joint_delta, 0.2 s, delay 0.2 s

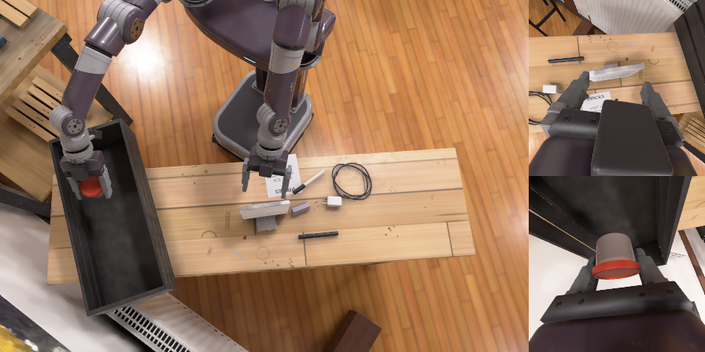R joints -7 58 9 40 26 42 -45, 731 -40 1089, 49 36 -80, -60 80 -1, 65. L joints 18 -7 44 105 -50 4 54, 466 337 1097, 54 24 -81, 40 -91 0, 94. Torso joints 779. Camera 665 485 2194, -20 -15 -97, -56 83 -1

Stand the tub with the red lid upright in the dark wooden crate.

R501544537490551440440490
